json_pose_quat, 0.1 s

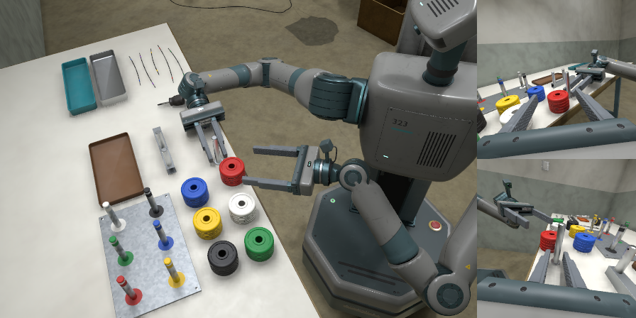R 248 -519 24, 74 62 -26, 64 -77 0, 32. L 289 -393 72, 7 -99 -12, -100 -7 0, 96. Camera 895 -133 875, -58 -29 -76, -35 93 -9
{"right": {"position": [0.248, -0.519, 0.024], "rotation": [0.206, -0.746, -0.271, -0.572], "gripper": 0.032}, "left": {"position": [0.289, -0.393, 0.072], "rotation": [0.453, 0.547, -0.510, 0.485], "gripper": 0.096}}

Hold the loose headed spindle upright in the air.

{"right": {"position": [0.251, -0.515, 0.022], "rotation": [0.208, -0.746, -0.270, -0.572]}}
